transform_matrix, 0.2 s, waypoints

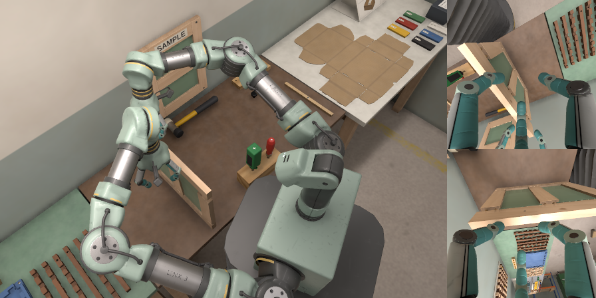R 570 -103 357, 0 21 -98, -55 81 18, 66, tips 0 -41 147, 35 20 147, -36 21 147. L 446 26 379, 0 2 -100, 30 95 2, 65, tips 0 41 146, 35 -20 146, -35 -21 147. Base. Camera 60 353 1233, 25 -48 -84, -91 -42 -3
right matrix: -0.833 -0.554 0.005 0.570 -0.540 0.814 0.214 -0.103 -0.123 0.176 -0.977 0.357; gripper: 0.066; thumb: 0.000 -0.041 0.147; index: 0.035 0.020 0.147; middle: -0.036 0.021 0.147
left matrix: -0.953 0.304 0.000 0.446 0.304 0.953 0.022 0.026 0.006 0.021 -1.000 0.379; gripper: 0.065; thumb: 0.000 0.041 0.146; index: 0.035 -0.020 0.146; middle: -0.035 -0.021 0.147
base: 0.000 0.000 0.000

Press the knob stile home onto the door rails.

right matrix: -0.784 -0.621 0.001 0.582 -0.620 0.784 0.022 -0.121 -0.014 0.017 -1.000 0.344; index: 0.035 0.020 0.146
left matrix: -0.937 0.349 0.002 0.396 0.349 0.937 0.004 -0.025 0.000 0.005 -1.000 0.354; gripper: 0.066; index: 0.035 -0.020 0.147
